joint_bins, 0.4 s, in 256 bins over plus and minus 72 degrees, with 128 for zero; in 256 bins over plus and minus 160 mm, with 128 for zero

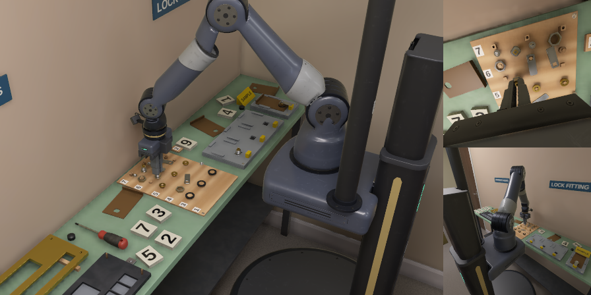R joints -23 52 88 0 41 22, 486 179 37, -1 -1 -100, 2 -100 1, 7. Torso joints 473. Base. Camera -260 1253 1008, 37 -74 -57, -89 -46 2

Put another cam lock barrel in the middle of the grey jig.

133 117 137 128 129 124 0 128 128 128 128
